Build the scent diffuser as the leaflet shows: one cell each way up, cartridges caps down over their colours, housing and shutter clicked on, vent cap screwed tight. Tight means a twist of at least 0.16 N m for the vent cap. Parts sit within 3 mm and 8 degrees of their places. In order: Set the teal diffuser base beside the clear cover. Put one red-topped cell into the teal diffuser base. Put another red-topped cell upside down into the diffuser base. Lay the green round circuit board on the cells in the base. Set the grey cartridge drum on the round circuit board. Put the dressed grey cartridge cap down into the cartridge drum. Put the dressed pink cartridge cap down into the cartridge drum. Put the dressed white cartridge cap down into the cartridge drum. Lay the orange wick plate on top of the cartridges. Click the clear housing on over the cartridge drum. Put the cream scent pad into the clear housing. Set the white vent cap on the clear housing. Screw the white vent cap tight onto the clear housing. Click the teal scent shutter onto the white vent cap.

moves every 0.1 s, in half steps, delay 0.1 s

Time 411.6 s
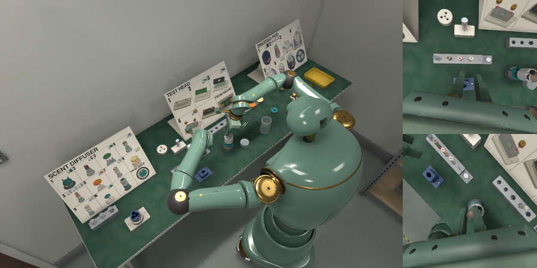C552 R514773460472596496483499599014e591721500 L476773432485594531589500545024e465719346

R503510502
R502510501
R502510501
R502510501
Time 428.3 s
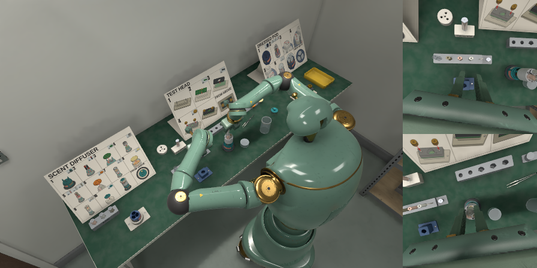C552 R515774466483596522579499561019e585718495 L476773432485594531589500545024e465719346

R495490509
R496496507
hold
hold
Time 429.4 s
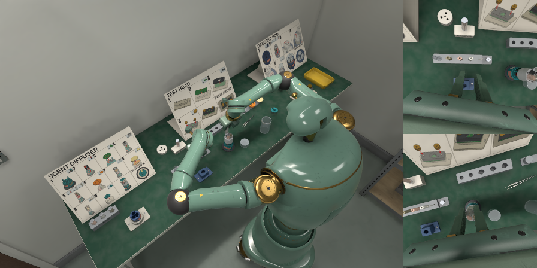C552 R514772468483596521579501562019e586718495 L476773432485594531589500545024e465719346

R507506492495498501500
R506508494
R502510497497498501500
R501510498
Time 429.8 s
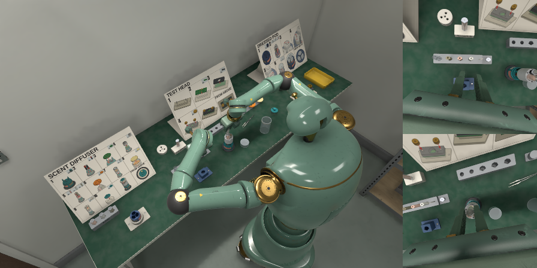C552 R515774466482597518578503563019e587720496 L476773432485594531589500545024e465719346

R501510498
R501514498
R500518500
R500500500500500500500
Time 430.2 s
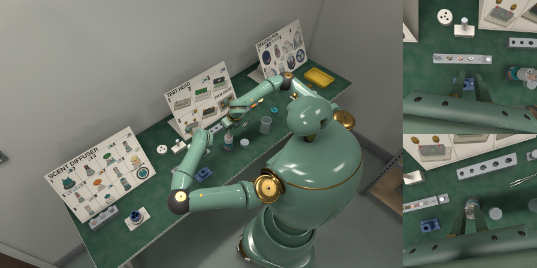C552 R515775466481597518577503563019e587721496 L477773432485594531589500545024e465719346

R500500500498500499500
hold
hold
hold
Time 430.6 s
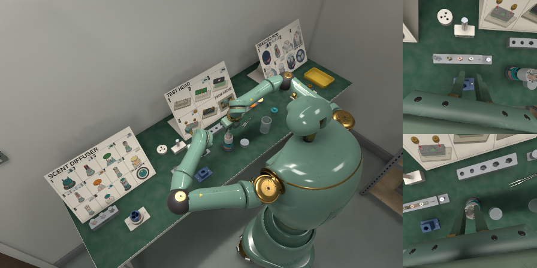C552 R515775466482597517577504563019e587721496 L476773432485594531589500545024e465719346

hold
R503502499
R503504499
R503506499
R501508498
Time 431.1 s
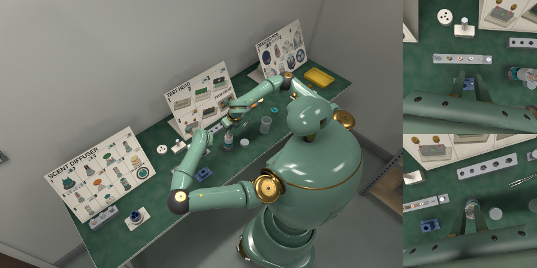C552 R515775466481597518577504563019e587721497 L477773432485594531589500545024e465719346

hold
hold
R502496501
R501486503
R496484507
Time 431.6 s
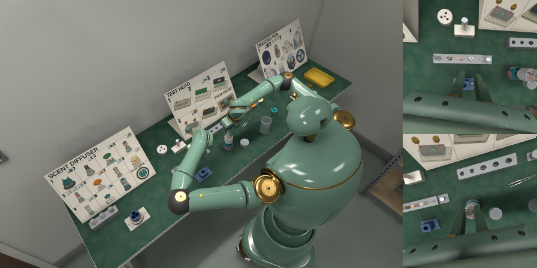C552 R515774467482597517577503563019e587720497 L476773432485594531589500545024e465719346

R493490508
R494498506
hold
hold
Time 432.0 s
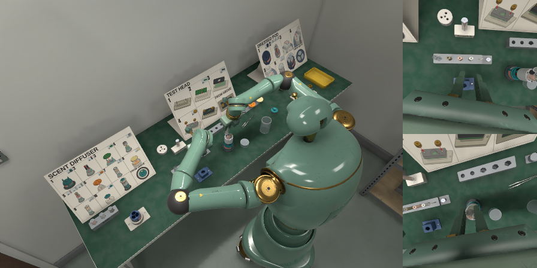C552 R514773468482597517578503563019e587719496 L476773432485594531589500545024e465719346

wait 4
R502498497500502500500
R506500494498506499500
R508502491498508499500
R508504491499506497500
